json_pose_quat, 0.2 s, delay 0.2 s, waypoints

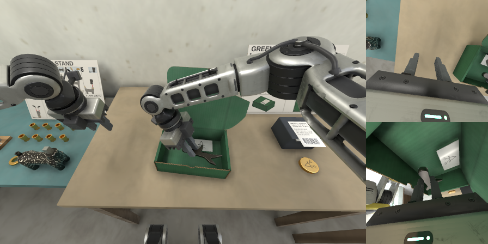R 349 -32 82, -20 -49 -85, 92 -38 0, 18. L 392 258 151, 26 0 -97, -1 -100 0, 40. Base. Head 0 49. Camera 118 0 484, 66 0 -75, 0 -100 0
{"right": {"position": [0.349, -0.032, 0.082], "rotation": [0.154, 0.798, 0.535, -0.230], "gripper": 0.018}, "left": {"position": [0.392, 0.258, 0.151], "rotation": [0.001, 0.991, -0.003, 0.131], "gripper": 0.040}, "base": [0.000, 0.000, 0.000], "head": [0.000, 0.851]}

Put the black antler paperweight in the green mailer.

{"right": {"position": [0.348, -0.031, 0.027], "rotation": [0.154, 0.799, 0.535, -0.229], "gripper": 0.000}, "left": {"position": [0.392, 0.258, 0.152]}}
